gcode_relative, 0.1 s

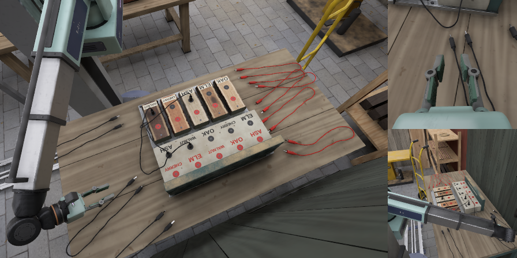R 73 -688 881, 72 38 -57, 47 -88 0, 30. Base. Camera 373 -808 1606, 5 41 -91, 99 -13 -1

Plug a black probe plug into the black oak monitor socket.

G91 G1 X11.2 Y5.0 Z-5.9 A0.0 B0.0 C-0.2 S29.8
